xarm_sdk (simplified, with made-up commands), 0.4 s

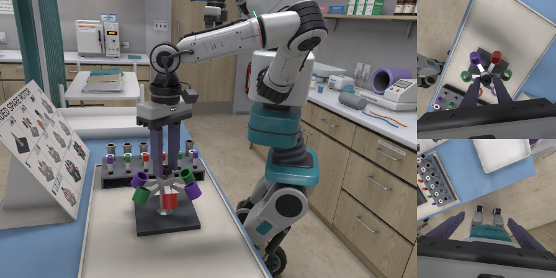R 299 58 351, 0 0 -100, 0 -100 0, 128. L 265 600 142, -1 0 -100, 40 92 0, 38. Base. Camera 13 1221 486, 22 -90 -37, -96 -26 6
right.set_servo_cartesian([299.2, 57.6, 350.8, 180.0, 0.0, 0.0])
right.set_gripper_position(850)
left.set_servo_cartesian([265.0, 600.4, 142.1, -179.9, -0.4, 156.3])
left.set_gripper_position(254)
base.move(0.0, 0.0, 0.0)

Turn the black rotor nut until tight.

right.set_servo_cartesian([299.3, 57.5, 350.9, 180.0, 0.0, 0.0])
left.set_servo_cartesian([264.3, 599.7, 142.1, -180.0, -0.4, 156.3])
left.set_gripper_position(1)
